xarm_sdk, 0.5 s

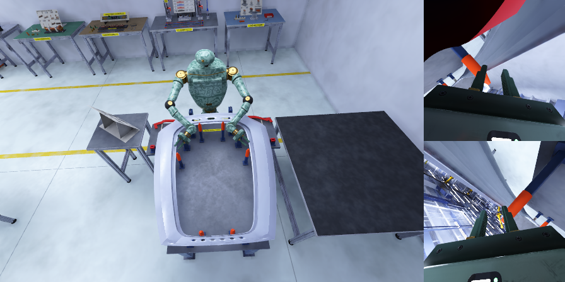R 667 -302 231, 72 -64 -26, 23 57 -79, 33. L 668 310 217, 72 64 -26, -21 57 80, 33. Base. Camera 1569 8 1481, -60 0 -80, 5 100 -4
right.set_servo_cartesian([667.4, -301.9, 230.7, -108.1, 33.8, -142.2])
right.set_gripper_position(253)
left.set_servo_cartesian([667.6, 309.7, 216.6, 108.3, 32.8, 141.5])
left.set_gripper_position(252)
base.move(0.0, 0.0, 0.0)

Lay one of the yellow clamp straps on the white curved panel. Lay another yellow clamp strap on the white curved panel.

right.set_servo_cartesian([600.2, -305.7, 267.3, -155.4, 44.0, -193.0])
right.set_gripper_position(401)
left.set_servo_cartesian([597.6, 310.2, 246.5, 154.4, 41.4, 192.6])
left.set_gripper_position(410)
base.move(0.2, 0.1, 0.0)
